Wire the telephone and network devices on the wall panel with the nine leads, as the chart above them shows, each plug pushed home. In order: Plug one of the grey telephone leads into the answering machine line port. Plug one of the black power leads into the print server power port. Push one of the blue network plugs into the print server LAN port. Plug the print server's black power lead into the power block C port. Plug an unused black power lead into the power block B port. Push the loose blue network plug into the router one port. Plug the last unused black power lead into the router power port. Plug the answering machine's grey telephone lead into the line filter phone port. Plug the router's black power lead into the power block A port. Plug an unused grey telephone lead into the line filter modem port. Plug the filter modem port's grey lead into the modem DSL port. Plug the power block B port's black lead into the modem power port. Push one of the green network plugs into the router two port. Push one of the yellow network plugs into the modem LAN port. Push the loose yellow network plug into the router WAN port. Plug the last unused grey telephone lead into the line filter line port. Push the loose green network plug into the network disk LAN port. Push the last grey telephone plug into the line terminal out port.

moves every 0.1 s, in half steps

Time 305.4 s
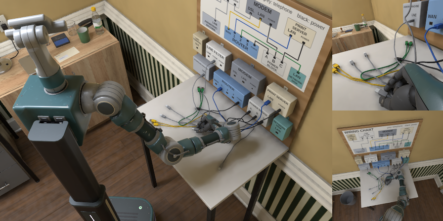C550 R518810481430572504503497600004t516534625i515561626m507544574r490540566l479539560e482761419

Rt499506500i501494500
Rt499506498i501493498
Rt500516495i503484495m500499497r500501498l500500498
Rt501524491i504476491r500500497
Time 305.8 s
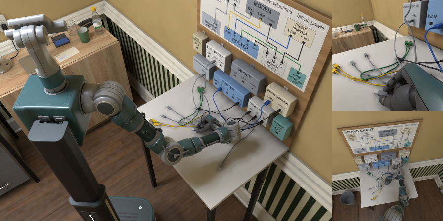C550 R518810481430572504503497600000t517536625i517558626m507544573r490540565l479539559e482761419

Rt500519493i503481493m500500497l500500497
Rt500516495i502483494m500500497r500500497
R498502499t500518494i503481493m500500497r500500497l501500497
R496502500t500516495i502483494m500500497
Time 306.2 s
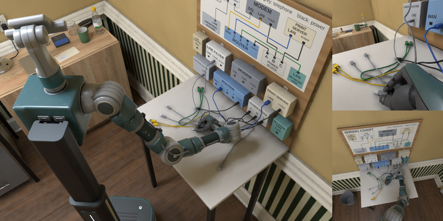C550 R518810481430572505503497600000t517537625i516558626m507543569r491540561l479540556e482761419

R492496498t500519494i503481493m500500497r500500497l501501498
R486490496t501521492i504479491m500500497l500500498
R477480493t501523491i504477490m500500497r499500497l500500498
R467474486t501517494i503483494m500500497r499501497l500500498
